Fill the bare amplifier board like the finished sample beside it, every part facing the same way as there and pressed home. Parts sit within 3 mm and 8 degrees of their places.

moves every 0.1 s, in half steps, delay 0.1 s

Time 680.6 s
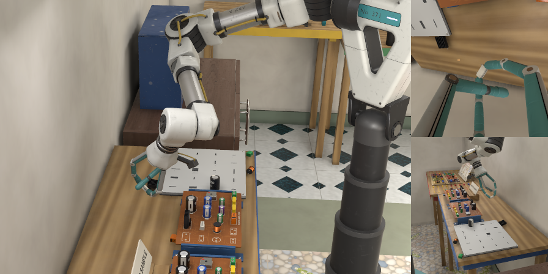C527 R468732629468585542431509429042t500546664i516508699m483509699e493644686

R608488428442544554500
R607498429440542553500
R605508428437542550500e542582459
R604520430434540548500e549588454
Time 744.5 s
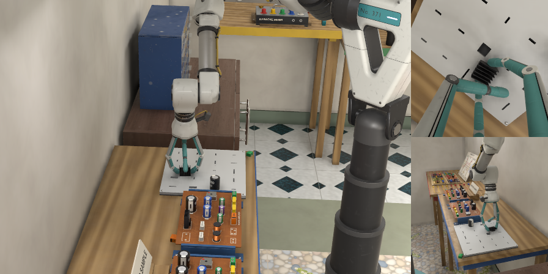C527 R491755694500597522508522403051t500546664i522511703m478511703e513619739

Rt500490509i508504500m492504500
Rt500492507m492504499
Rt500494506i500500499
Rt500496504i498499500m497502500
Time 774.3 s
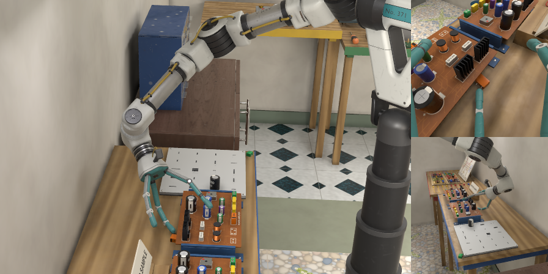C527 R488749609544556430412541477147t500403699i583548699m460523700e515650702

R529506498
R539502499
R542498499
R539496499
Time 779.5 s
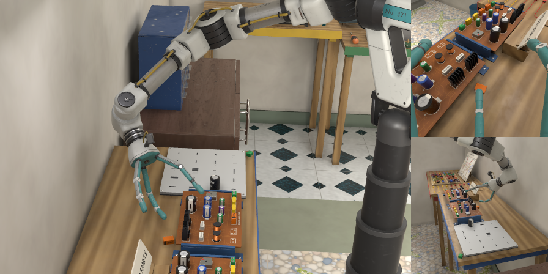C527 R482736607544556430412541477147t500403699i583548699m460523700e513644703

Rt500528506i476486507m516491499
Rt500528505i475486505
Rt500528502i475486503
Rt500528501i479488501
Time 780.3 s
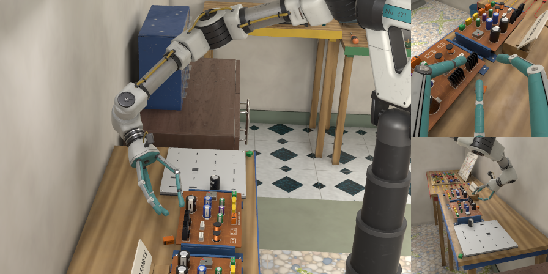C527 R482736607544556430412541477050t500471705i534520706m479512699e513644703

Rt500526491i493496496
Rt500525490i493496496
Rt500524488i494497497
Rt500523487
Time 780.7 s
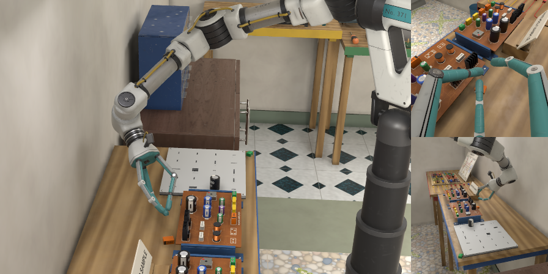C527 R482736607544556430412541477027t500506694i524514701m479512699e513644703

R504492498503500502500t500522485
R504482498513496505500t500521484
R506474494525492509500t500516485
R506474490537488516500t500510488
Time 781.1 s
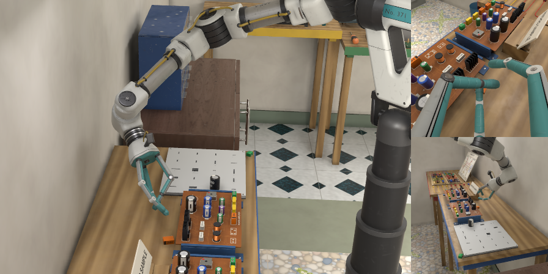C527 R482736607544558431412541478044t500536676i521512700m479512699e512643703

R509484484548484520500e478452474
R508498482558482524500
R509518480562480524500
R508538477565478523500
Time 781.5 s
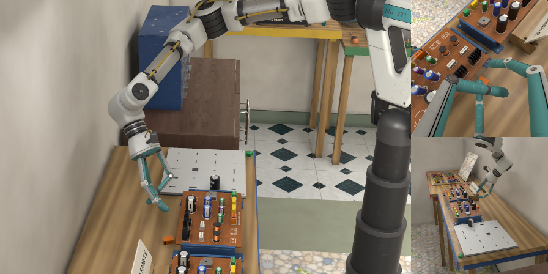C527 R483735607542577453409537480051t500546664i521512700m479512699e509635700

R507554479562480521500
R506562481555482520500
R505562487544484516500
R505554491534488510500
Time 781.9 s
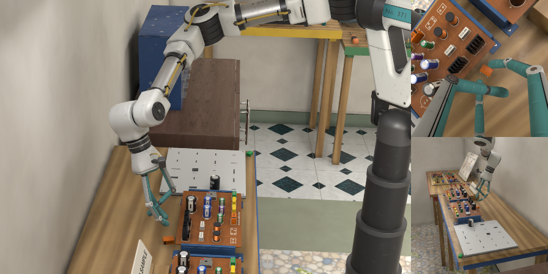C527 R483744606536593488407533482051t500546664i521512700m479512699e506636682

R505540496524492507500
R505522498
hold
hold
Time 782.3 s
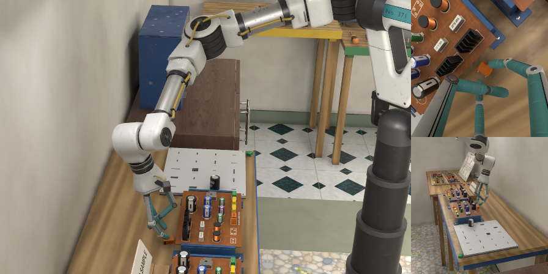C527 R483752605532595506407532482051t500546664i521512700m479512699e506640669

hold
hold
hold
hold
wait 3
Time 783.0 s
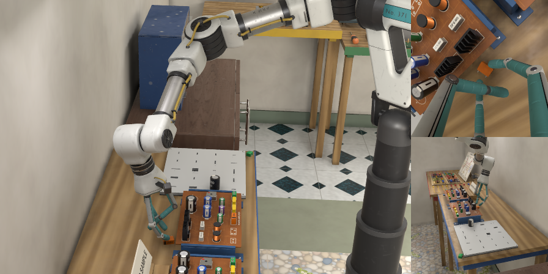C527 R483753606531595506407532482051t500546664i521512700m479512699e506640669

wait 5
R503510499
R502522501
R504528500
R504526500
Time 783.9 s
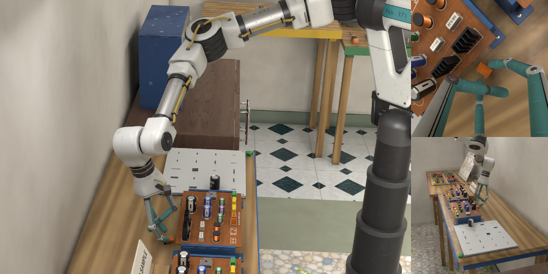C527 R483755606531595506407532482051t500546664i521512700m479512699e507641668

R504518500
R504510500e502504488
R502502501499500502500
hold
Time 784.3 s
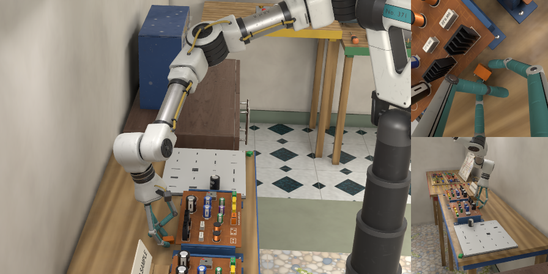C527 R483759606531595506407532482051t500546664i521512700m479512699e507643667

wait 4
R504498500
hold
hold
R503498502i496497501m504498501
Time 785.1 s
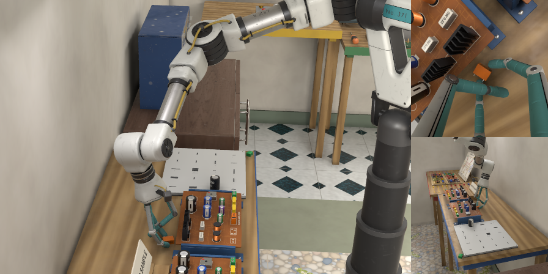C527 R483759606531595506407531482051t500546664i521512700m479512699e507643667

hold
Rm504498501
Ri496498501m504497501
Ri496498501m505497501
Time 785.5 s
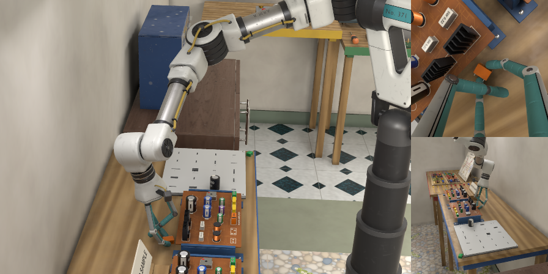C527 R483759606531595506407531482044t500546664i517509701m483510700e507643667

Rm505497500
Rm507497500
Rm507497499
Rm506498499
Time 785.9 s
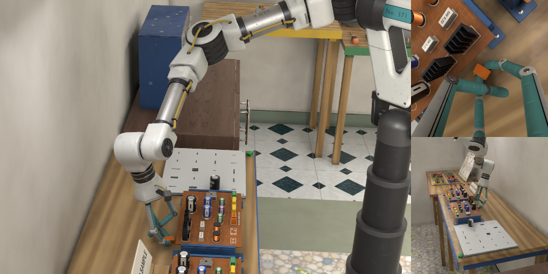C527 R483759606531595506407531482040t500546664i516508702m486507702e507642667

Ri497500500m505499499
Rm505500499
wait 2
R504476500
R504450500
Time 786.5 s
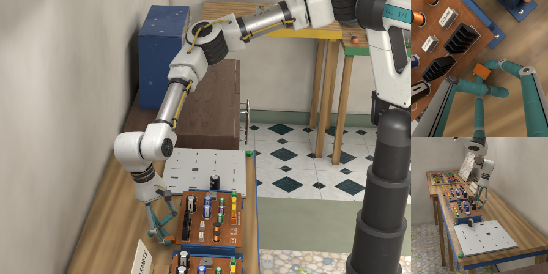C527 R483759606531595506407531482040t500546664i516507702m486507702e507642667

R503416502i496499499
R503392506i495499499m504499499
R504368514e484436553
R505356519e485426556
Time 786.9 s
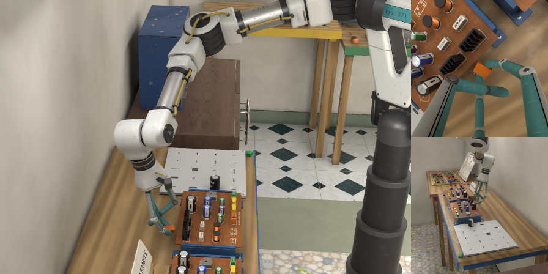C527 R483748606531595506407531482040t500546664i517508703m487507702e505637673

R507350529m504500499
R509350542
R510354556
R511362570
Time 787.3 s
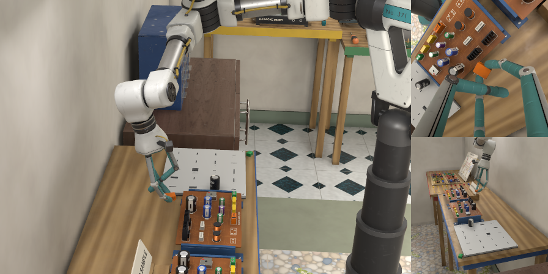C527 R484723611530595505407531482040t500546664i517508703m487507702e503624684

R513374586
R515388600
R515408619
R517432632
